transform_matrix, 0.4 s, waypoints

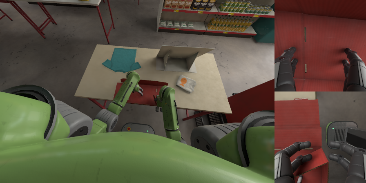R 333 -147 28, 0 0 -100, -100 -1 0, 42, tips 18 -29 131, 18 29 130, -18 29 131, -18 -29 130. L 429 74 15, 0 0 -100, 7 -100 0, 126, tips 18 74 146, 18 -74 146, -18 -74 146, -18 74 147. Base. Camera 89 6 781, 42 5 -91, 11 -99 0
right matrix: 0.006 -1.000 0.002 0.333 -1.000 -0.006 -0.004 -0.147 0.004 -0.002 -1.000 0.028; gripper: 0.042; thumb: 0.018 -0.029 0.131; index: 0.018 0.029 0.130; middle: -0.018 0.029 0.131; ring: -0.018 -0.029 0.130
left matrix: 0.998 0.067 0.004 0.429 0.067 -0.998 -0.001 0.074 0.004 0.002 -1.000 0.015; gripper: 0.126; thumb: 0.018 0.074 0.146; index: 0.018 -0.074 0.146; middle: -0.018 -0.074 0.146; ring: -0.018 0.074 0.147
base: 0.000 0.000 0.000

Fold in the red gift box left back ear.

right matrix: 0.006 -1.000 0.001 0.336 -1.000 -0.006 -0.007 -0.122 0.007 -0.001 -1.000 0.028; index: 0.018 0.027 0.130; middle: -0.018 0.028 0.131; ring: -0.018 -0.029 0.131
left matrix: 0.998 0.065 -0.002 0.426 0.065 -0.998 0.001 0.075 -0.002 -0.001 -1.000 0.004; gripper: 0.117; thumb: 0.018 0.070 0.147; index: 0.018 -0.071 0.148; middle: -0.018 -0.066 0.149; ring: -0.018 0.069 0.148
